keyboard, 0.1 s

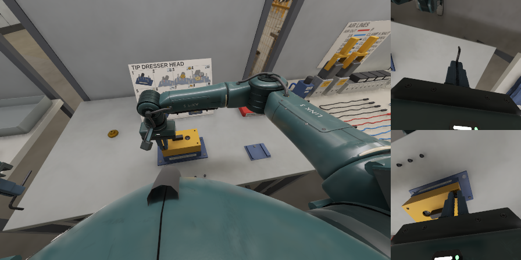R -125 435 282, -1 100 1, -100 -1 -9, 9. L -459 350 94, 0 100 0, -98 0 -18, 4. Base. Head -10 50. Camera 1398, 0 77 64, 100 0 0

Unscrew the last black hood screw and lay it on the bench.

R> r1 q13 x9 L> x3
